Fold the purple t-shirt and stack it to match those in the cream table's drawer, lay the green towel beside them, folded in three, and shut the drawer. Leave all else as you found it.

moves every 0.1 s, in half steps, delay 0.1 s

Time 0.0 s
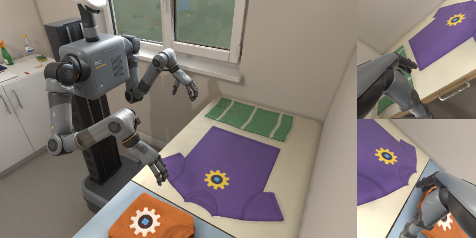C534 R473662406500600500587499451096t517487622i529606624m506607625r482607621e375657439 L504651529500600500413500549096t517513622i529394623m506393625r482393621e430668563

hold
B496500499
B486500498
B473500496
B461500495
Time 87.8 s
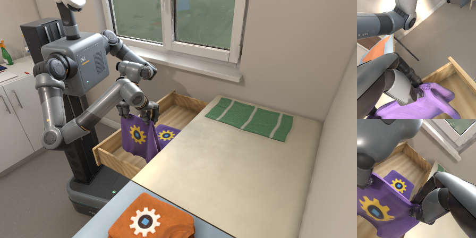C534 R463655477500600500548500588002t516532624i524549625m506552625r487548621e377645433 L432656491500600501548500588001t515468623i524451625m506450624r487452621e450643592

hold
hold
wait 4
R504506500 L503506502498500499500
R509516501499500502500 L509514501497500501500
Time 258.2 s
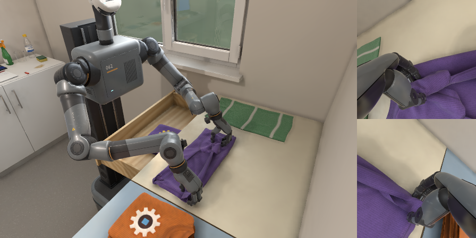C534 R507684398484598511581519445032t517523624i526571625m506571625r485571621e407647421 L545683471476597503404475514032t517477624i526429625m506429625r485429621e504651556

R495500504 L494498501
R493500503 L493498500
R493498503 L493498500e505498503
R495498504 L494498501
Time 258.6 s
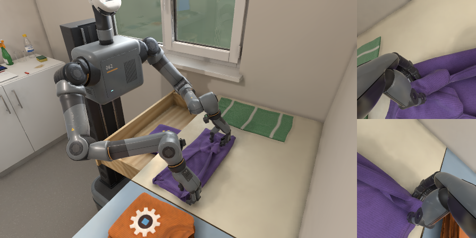C534 R506684399484598511581519445031t517523623i526571625m506571625r485571621e405647421 L544683471476597503404475514032t517477624i526429625m506429625r485429621e503651557

R495498504 L494498501
R495498504 L492498502
R491498506 L489498502
R487500509e486500496 L485500502
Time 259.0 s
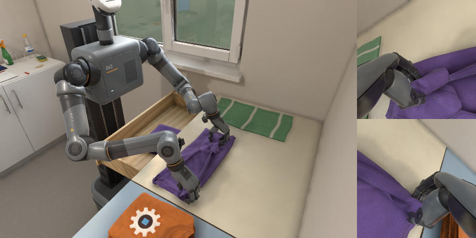C534 R505684400484598511581519445031t517523623i526571625m506571625r485571621e404648421 L543683472476597503404475514032t517477624i526429625m506429625r485429621e504651558

R483500513 L479500503
R479500515 L475500503
R478500517 L472500503
R475500517 L471500505
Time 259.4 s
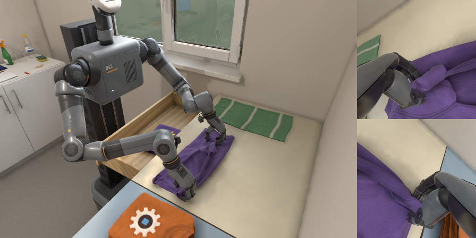C534 R501684403484598511581519445031t517523623i526571625m506571625r485571621e400649420 L538683472476597503404475514032t517477624i526429625m506429625r485429621e502653559

R475500517 L471500505
R476498516 L471498505
R479492515 L473494504
R481488514 L477488502
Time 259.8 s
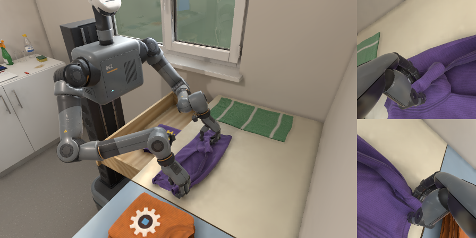C534 R496684406484598511581519444031t517523623i526571625m506571625r485571621e395650422 L532682473476597503404476514032t517477624i526429625m506429625r485429621e500654560

R485482512 L480482502
R486478510 L482478503
R487478509 L486478503
R488480507 L487480501
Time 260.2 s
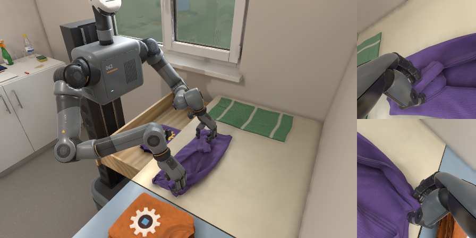C534 R492679409484598511581519444031t517523623i526571625m506571625r485571621e392651422 L527678474476597503404475514031t517477624i526429625m506429625r485429621e499655560

R492484505 L490484501
R495488504 L493488500
L497494501
R499498502
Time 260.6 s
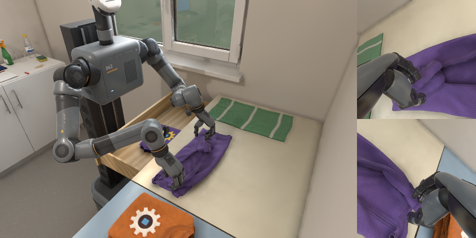C534 R491676410484598511581519444031t517523623i526571625m506571625r485571621e391650421 L526675474476597503404475514031t517477624i526429625m506429625r485429621e499655559

hold
hold
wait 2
R500500500498498499500 L506500506501504498500t500504500i500496500m500496500r500496500
R501502503498498496500 L512500510500510496500t500509500i501491500m500491500r499491500
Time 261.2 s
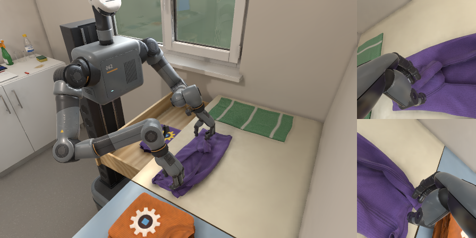C534 R491676410484598511581519445031t517523623i526571625m506571625r485571621e391650421 L526675474476597504404475514032t517477624i526429625m506429625r485429621e499655559

R501502506496500495500 L519500515497516493500t500511500i501489500m500489500r499490500
R503502507495500492500 L524500518495520492500
R502504508494498491500 L526502519495522492500
R503504507494498491500 L528502520495522492500i500499500
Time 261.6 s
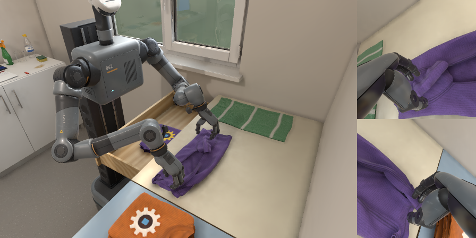C534 R491677411489599508582514445031t517523623i526571625m506571625r485571621e389651422 L530675477481598505406481527053t517488624i527419625m506418625r484419621e500654565

R501504506495498492500 L528500520495520492500r500499500e508484543
R501504506495498492500 L528500520495520492500
R503504507494498491500 L525502521495520492500
R503504507494498491500 L526500519496520491500
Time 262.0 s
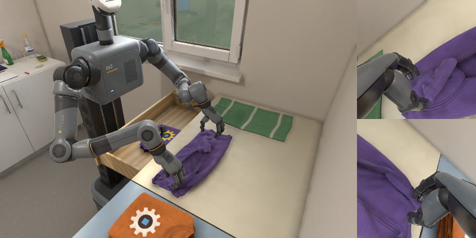C534 R492678412495600504584506446031t517523623i526571625m506571625r485571621e386652424 L537676482488599504410487542054t517489624i527418625m506418625r484418621e502651574

R501502506495498492500 L528500520496522491500
R501504506495500492500 L528502520495522492500
R501506506495500492500 L525506521495520492500
R503506507494498494500 L523510517497520493500
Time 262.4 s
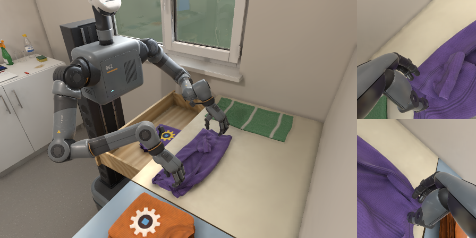C534 R493679413501600500584499446031t517523623i526571625m506571625r485571621e384653425 L543676486495600503418494556054t517489624i527418625m506418625r484418621e501647583

R500512504496498495500 L520522513497518493500
R499522502 L517532511496516495500
R500526500498500499500 L512536510497514498500
R502524501 L510532506497512498500
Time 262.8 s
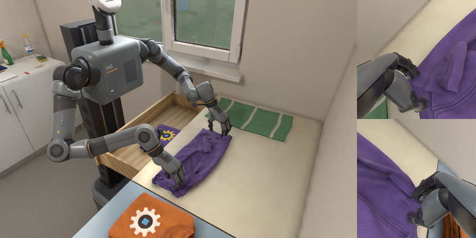C534 R493682414504600497585495447031t517523623i526571625m506571625r485571621e381654427 L547681489499600501426499567054t517489624i527418625m506418625r484418621e500645589

R500518500 L508526505498510499500
R500512500 L505516503498508499500
hold
L502502501
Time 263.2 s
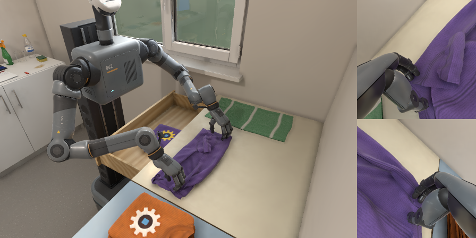C534 R493685414504600497585495447031t517523623i526571624m506570625r485571621e381655428 L548686489500600500431500572054t517489624i527418625m506418625r484418621e499645591

hold
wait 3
R498502499 L498502499
Rm500501500 L498504499
R500502500 L500504500
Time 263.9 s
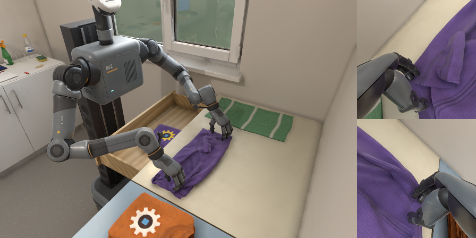C534 R493686414504600497585495447031t517523623i526571624m506570625r485571621e381655428 L548686489500600500431501572054t517489624i527418625m506418625r484418621e499645591

hold
R500502500 L500502500
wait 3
Rt500498500i500501500m500502500r500502500 Lt500501500i500499500m500499500r500499500
R503502499t500493500i501508500m500509499r499508500 L501500498t500507500i501493500m500493500r499493500
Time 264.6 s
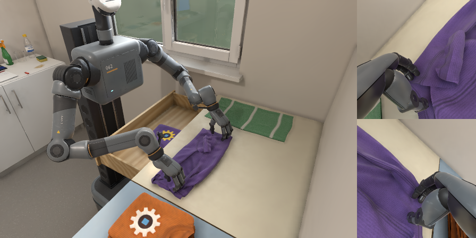C534 R493686414504600497585495447031t517523623i526571624m506571625r485571621e381655428 L549687490500600500431501572054t517489624i527418625m506418625r484418621e499645591

R504502498t500487500i501515500m500516499r499513500 L504502498500498500500t500512500i501485500m500485500r499488500
R507500497t500483500i502521499m500523499r499515500 L505502496500496500500t500516500i502478499m500478499r499485500
R507500497t500482500i502522499m500526498r498517500 L505502496t500515499i502478496m500476498r499487499
R505502496t500482500i502516500m500528497r499516500 L505504496500498500500i502484495m500481497r499490499
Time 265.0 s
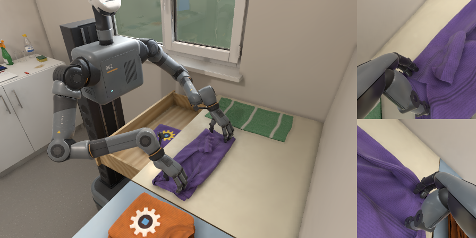C534 R494686413504600497585495447064t517509624i527588624m506590624r484585621e381655428 L549687489500600499429501571087t517503624i529399625m506400624r483404622e499645590

R505502496t500487500i501507501m500522497r499512500 L507502497500496500500i500499499
R505502496t500492500i500502501m500507500r499507500 Li500503501r500497500
R507502497t500496500m500493503 L504502498500498500500i500504501m500500501
R507502497t500499500m500488503 L505502496500496500500m500508502
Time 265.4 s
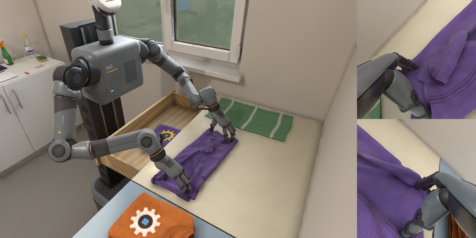C534 R495686413504600497585495447096t517493624i528600625m506612622r483600621e382655428 L550687488501600499428501570096t517509623i529397624m506386622r482396621e499646589

R505502496t500502500m500495502r500498500 L505504496m500510502
R505504496t500507501i500497500m500497501r500497500 L504504498502498501500m500509501
R505504496t500511502i500495501m500498501 L506504499502498501500m500506501
R505504496t500507502r500498500 L506504499502496501500i501495498m500504501
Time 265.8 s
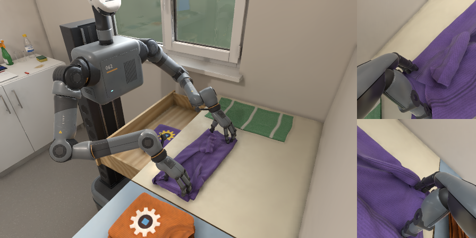C534 R496687412504600497585495447088t517496624i528598625m506604624r483598621e384655428 L551687488501600499427501568095t517509623i528401626m506395624r482396621e499646588

R505504496t500503500i500499500r500498500 L507504497m500503501
R506504494t500499499 L505506496502496501500i501493498m500503501
R508504495i500501499 L505504496m500502501
R508504495t500498500 Li501493498
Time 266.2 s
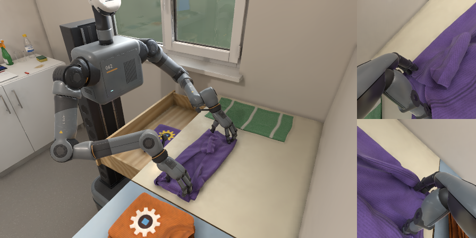C534 R497687411504600497585495447083t517500624i528596625m506602625r483596621e385655427 L552687487501600499425501566095t517509623i529398625m506398625r482396621e499647587

R507502497t500499500r500499500 L503504499
R505502496r500498500 Li500501500m500499500
R505504496 Li500502501
R505502496
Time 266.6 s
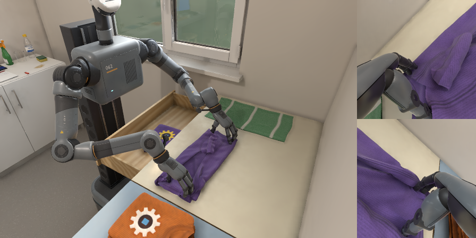C534 R499687410504600497585495447085t517498624i528597625m506602625r483595621e386655427 L553687487501600500425501566095t517509623i529397624m506398625r482396621e500647586

R504502498 Lm500499500
R504504498t500499500 Lm500498500
hold
hold
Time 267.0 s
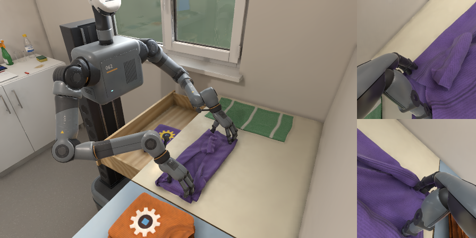C534 R499687410504600497585495447086t517497624i528597625m506602625r483594621e387655427 L553687487501600500425501566096t517509623i529396624m506397625r482396621e500647586

Ri500501500
R500500500 Li500501500
R500492500
R500484500501496498500 Lm500498500
R502474501501494498500
R501470503501492498500
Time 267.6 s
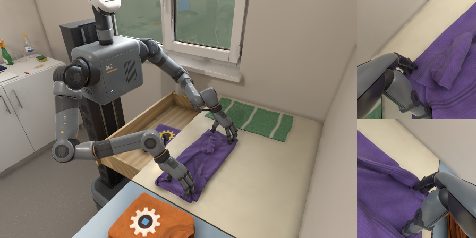C534 R499685410505600497585494448087t517497624i528598625m506602625r483594621e386654426 L553687487501600500425501566096t517509623i529397624m506397625r482396621e500647586

R500476512499488497500
R500486522499482497500t500496500i500503500m500499500r499507500
R500494531499478497500
R498496532499476497500
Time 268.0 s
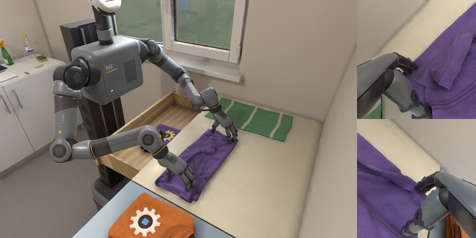C534 R499680413507600497590493456088t517496624i528599625m506602625r483595621e385653425 L553687487501600500425501566096t517509623i529397624m506396624r482396621e500647586

R497498534499476497500m500499500
R498502532501478498500
R498508525501482498500 Li500502500m500500501
R499514516500488500500 Li500503500
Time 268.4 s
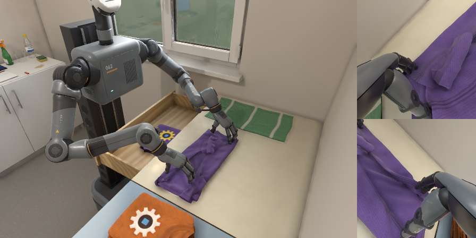C534 R499680420509600498596491473091t516493624i529601625m506601625r483601621e382652424 L553687487501600500425501566096t517509623i529397624m506396624r482396621e500647586

R497522505500494500500 Li500504501
R494524494 Li500501501
R490518482 Li500498500m500500499
R487508475
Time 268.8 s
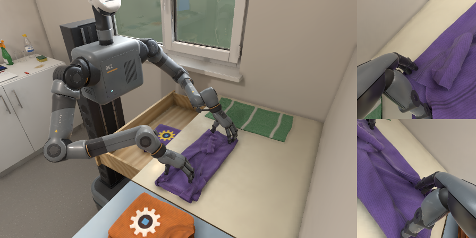C534 R498684421509600498597490479091t517493624i529601625m506601625r483601621e380652424 L553687487501600500425501566095t517509623i528400625m506396625r482396621e500647586

R482504472 Li500498499
R481500471 Li500498499
R481500471 L500502500500498500500
R482502469
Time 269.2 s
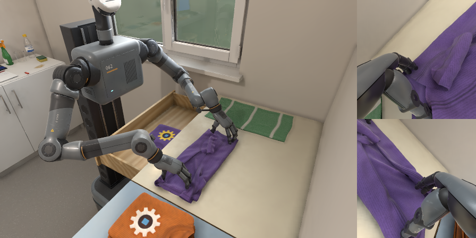C534 R494685416510600499597490479091t517493624i529601625m506601625r483601621e376650423 L553688487501600500425501566096t517509623i529398624m506396624r482396621e500647586

R482500469 Lm500501501
R482500469 Li500502501
R482498469 Li500504501
R481498474 Li500502501
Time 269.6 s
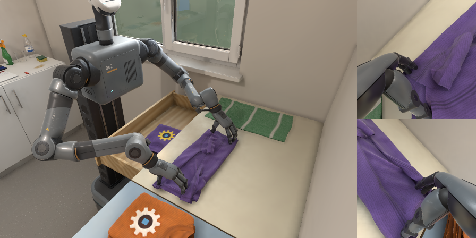C534 R490685409510600499597490479091t517493624i529601625m506601625r483601621e372647421 L553687487501600499424501565096t517509623i529397624m506396624r482396621e499647586

R486492481 Li500499500
R491488487
R496486495
R499488497
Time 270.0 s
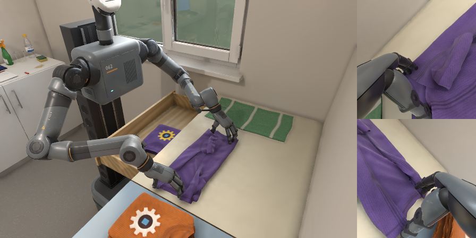C534 R487683405510600499597490479091t517493624i529601625m506601625r483601621e369645419 L553687487501600499424501565096t517509623i529398625m506396625r482396621e499647586

hold
hold
R505488510500496500500t500501500i500499500r500499500 L502488501502506501500t500498500i500501500m500501500r500502500
R510476521500492500500t500507500i499494500m500494500r501494500 L502472501501510503500t500490501i499508501m500507500r501507500
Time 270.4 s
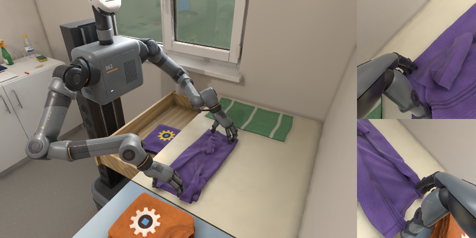C534 R487682404509600499597491479091t517493624i529601625m506601625r483601621e369644419 L553687487501600499424501565096t517509623i529397624m506396625r482396621e499647586

R516466531499488502500t500512500i499489500m500489500r501489500 L503458499501514503500t500485501i499513501m500512500r501513500
R519462538499486502500t500511500i499489500m500488500r501489500 L503456499501518503500t500487500i499511500m500512500r501513500
R523466543499482502500t500510500i499490500m500488500r501489500 L504466498502524501500t500489500i499509499m500512500r501512500
R523476546499478502500t500511500i499489500m500488500r501489500 L507482497502528501500t500489500i499509499m500512500r501512500
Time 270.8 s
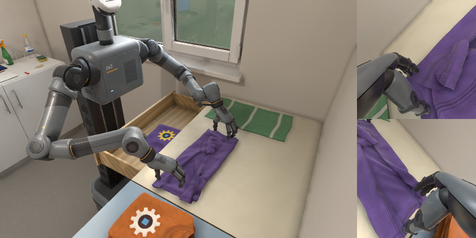C534 R490675411509600499599491487071t517504624i528590625m506591625r483591621e372643417 L553680487500600500432500573071t517496624i528409625m506407625r483408621e503643588

R527486550501476503500t500511500i499490500m500488500r501488500 L509492496500532500500i499511500m500512500r501512500
R530494550501474503500t500510500i499489500m500490500r501489500 L509496496499532502500t500494500i499512500m500512500r501511500
R530498550499472502500t500507500i500495500m500495500r500495500 L509498496499530502500t500497500i500505500m500505500r500505500
R529500552499472502500t500502500i500496500m500497500r500496500 L509498496500530500500t500498500i500505500m500505500r500504500
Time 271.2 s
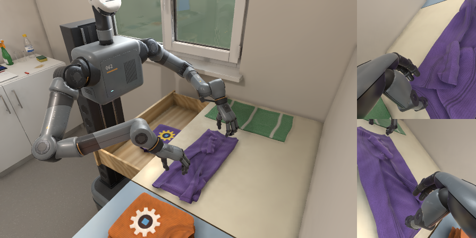C534 R495672421507600500600493505045t517515624i526578625m506577625r485577621e379641414 L555677486499600501450499587048t517486624i526422625m506421625r485422621e507638589

R529498552500474500500t500498500m500499500 L507498497500530500500t500497500
R530498550502474501500t500503499i500495499m500497499 L507498497499530502500t500496500
R531500553501472503500t500502500i500499500m500499500 L509498496497532501500t500493499i500504499m500502499
R531500553499472502500 L509498496498532499500t501480496i499511498m500506498
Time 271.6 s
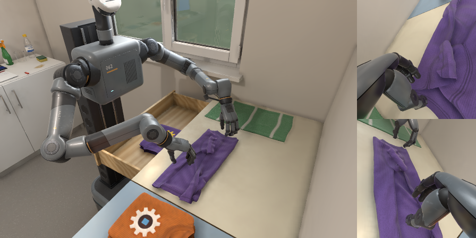C534 R502672432506600500597494525040t517517624i526574625m506574625r485574621e388641413 L556677485499600501471499596040t517483624i526426625m506426625r485426621e511634588

R530500550500474500500 L509498496500530500500t500499500i500499500m500499500
R530498550500474500500i500501500 L508496495500530500500m500498501
R529498552499474502500 L507498497499530502500
R529498552499472502500 L507498497499530502500
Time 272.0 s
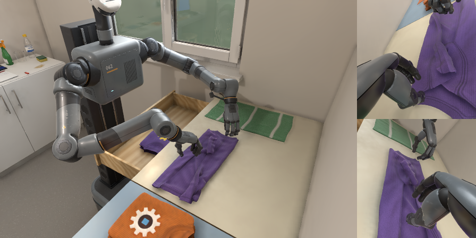C534 R508672444504600501589496545037t517520624i526573625m506574625r485574621e399641413 L558677484500600500495500600031t517476623i526429624m506427624r485426621e514631585

R532500551500472500500 L509498496500530500500t500502500
R532500551502474501500 L508498495500530500500
R530498550501474503500 L508498495500530500500
R529498552499474502500 L509496496500530500500
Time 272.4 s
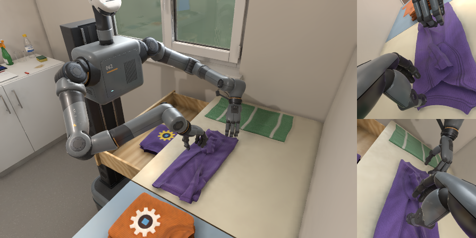C534 R515672455503600501578497562038t517520624i526574625m506574625r485574621e411639415 L560676484499600500518500598037t517480624i526426625m506426625r485426621e517630579

R529498552499474502500 L509496496500532500500
R529500552500474500500 L508498495500530500500
R527498548500476500500 L507498497500528500500
R522500540499478502500 L506498499502524501500
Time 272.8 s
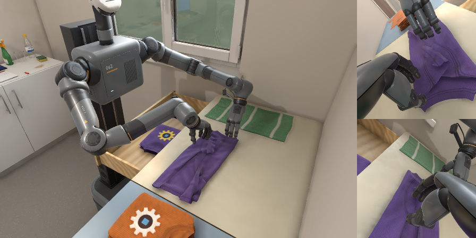C534 R521672466501600500564499577038t517520624i526574625m506574625r485574621e423637419 L562676483500600500540500591037t517480624i526426625m506426625r485426621e520628572

R517498530500484500500 L504498498502518501500
R510498521500490500500 L502498497500512500500
R505500510500494500500
hold
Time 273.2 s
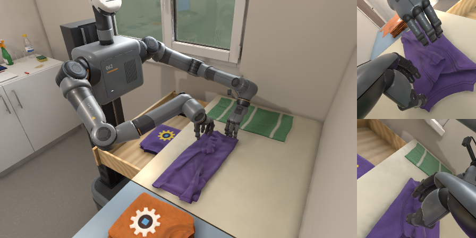C534 R525671473500600500554500584038t517520624i526574625m506574625r485574621e430635422 L563676482499600500553500585037t517480624i526426625m506426625r485426621e522627567

hold
hold
R506500506 L498502496
R511502516 L495504492
R516504527 L493508488
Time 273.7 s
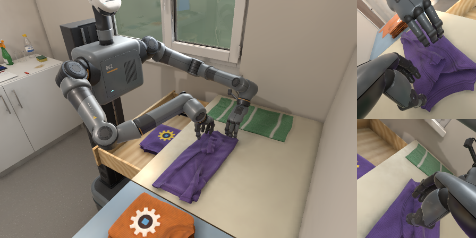C534 R525672474500600500553500585038t517520624i526574625m506574625r485574621e431634423 L563676482499600500553500585037t517480624i526426625m506426625r485426621e522627567

R520506532500502500500 L491508487
R521506535 L491508485
R521506535 L489510484
R522506536 L491512487
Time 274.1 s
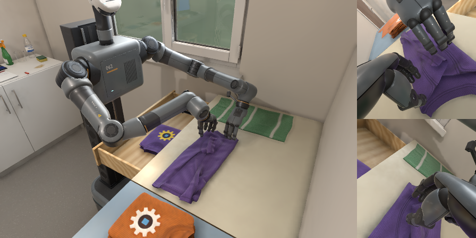C534 R529673481500600500553500584038t517520624i526574625m506574625r485574621e436634427 L561677479499600500553500585037t517480624i526426625m506426625r485426621e522628565

R521508535 L494514491499500497500
R518514531 L496516495
R516520524 L498518499500500500500
R511528516 L500520500
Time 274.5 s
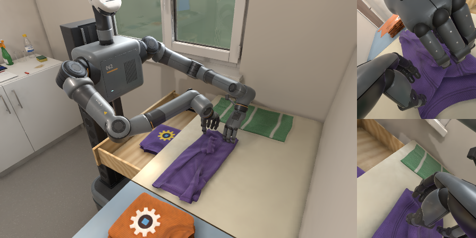C534 R534675488500600500554500584038t517520624i526574625m506574625r485574621e441634433 L560681477500600500553500585037t517480624i526426625m506426625r485426621e521630564

R506534509 L500520500
R503536507 L498518499
R503532507 L498516499
R501524506 L500512500
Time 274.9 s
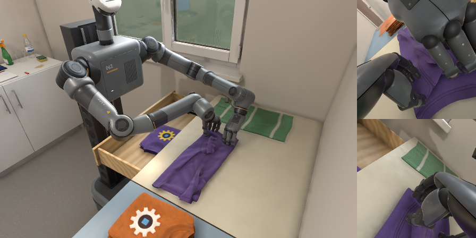C534 R536682491500600500553500585038t517520624i526574625m506574625r485574621e442635436 L560685477500600500553500585037t517480624i526426625m506426625r485426621e520631563

R501516503 L500508500
R500508500
R500502500
hold
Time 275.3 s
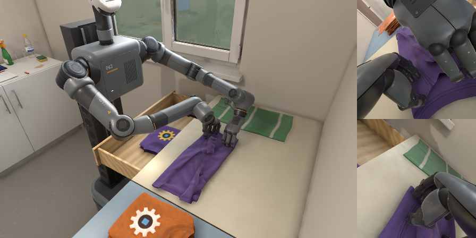C534 R536686492500600500553500585038t517520624i526574625m506574625r485574621e442636438 L560687477500600500553500585037t517480624i526426625m506426625r485426621e520632563

hold
R500500500 L501502503
R500502500 L499504502
R500506500 L500504500
R500506500 L500506500
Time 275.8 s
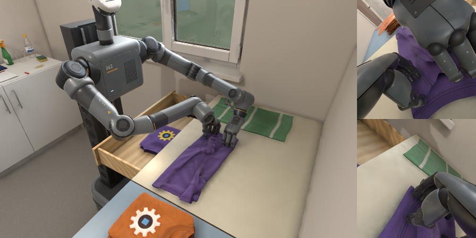C534 R536686492500600500553500585038t517520624i526574625m506574625r485574621e442636438 L560687477500600500553500585038t517480624i526426625m506426625r485426621e520632563

R500506500 L500506500
R500506500 L500506500
R500506500 L503506499
L507506497
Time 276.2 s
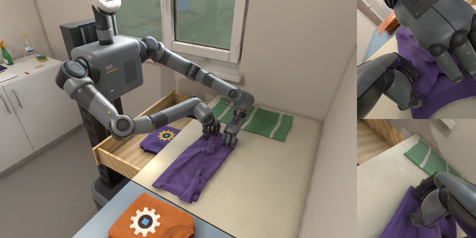C534 R536687492501600500553500585038t517519624i526574625m506574625r485574621e442637438 L560687477500600500553500585037t517480624i526426625m506426625r485426621e520632563

R500506500502500501500t500500499 L512506493
L515506491
Rt500501499 L516506489
R500506500 L519506488
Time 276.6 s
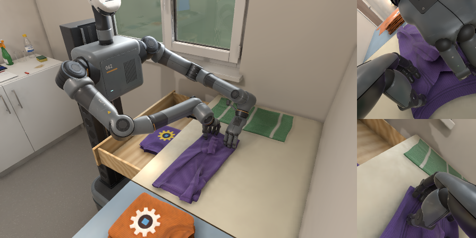C534 R536687492501600500553499585038t517519623i526574625m506574625r485574621e442637438 L562688475500600500553500585037t517480624i526426625m506427624r485426621e520631560

Ri500500499 L521506490t499500500m500499500
L519506488
R500508500m500501500 L519506488
Rt501501501 L518506490
